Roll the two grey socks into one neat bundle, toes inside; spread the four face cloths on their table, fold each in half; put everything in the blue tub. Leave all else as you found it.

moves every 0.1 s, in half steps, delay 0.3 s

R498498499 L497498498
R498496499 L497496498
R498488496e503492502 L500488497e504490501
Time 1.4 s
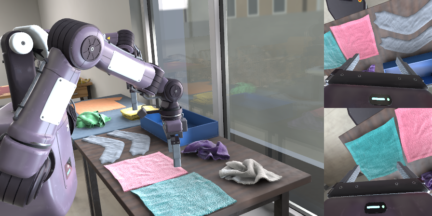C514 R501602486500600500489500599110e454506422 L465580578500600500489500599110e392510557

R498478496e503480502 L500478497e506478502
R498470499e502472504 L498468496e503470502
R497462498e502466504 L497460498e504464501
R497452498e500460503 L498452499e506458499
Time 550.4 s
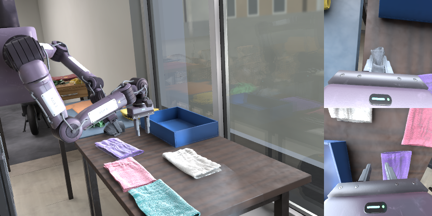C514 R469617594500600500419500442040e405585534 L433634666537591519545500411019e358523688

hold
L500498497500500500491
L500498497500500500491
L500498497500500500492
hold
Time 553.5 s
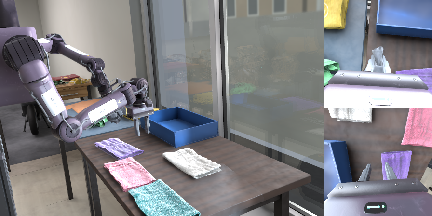C514 R469617594500600500419500442040e405585534 L437610666537591519545500411016e355512689

L523460492e521480491
Le511492495
hold
hold
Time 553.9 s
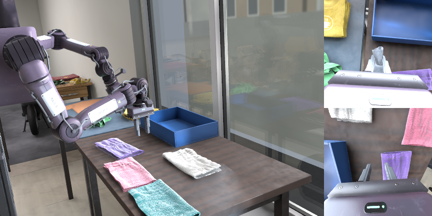C514 R469617594500600500419500442040e405585534 L445596665537591519545500411016e360507687

hold
hold
L501496496
L508488496
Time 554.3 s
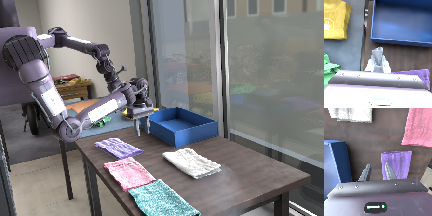C514 R469617594500600500419500442040e405585534 L446595664536591519545500411016e361506687

L519480494
L527480493
L535484493
L546492491
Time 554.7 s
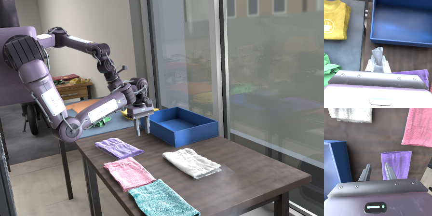C514 R469617594500600500419500442040e405585534 L448594664537591519545500411016e361505687

L554496490
L565498488
L577498486
L586498483
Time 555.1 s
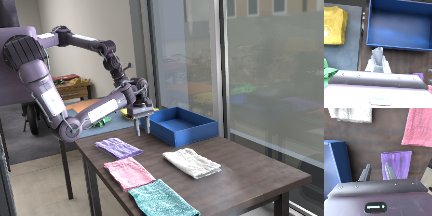C514 R469617594500600500419500442040e405585534 L457591663536591519545500411016e368504684

L589498483
L589498483
L588498485
L581498484
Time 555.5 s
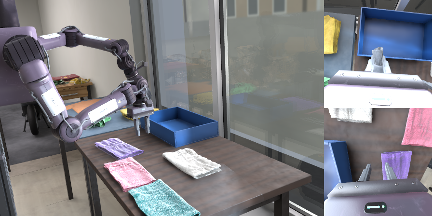C514 R470617594500600500419500442040e405585534 L475591660536591519545500411016e382506676

L571498485
L555498486
L541500488
L528512488
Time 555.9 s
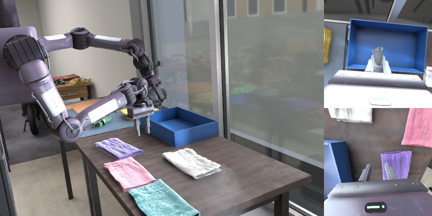C514 R470617593500600500419500442040e405585534 L494592657536591519545500411016e397509661

L517530487
L511550491
L509564491
L505566494
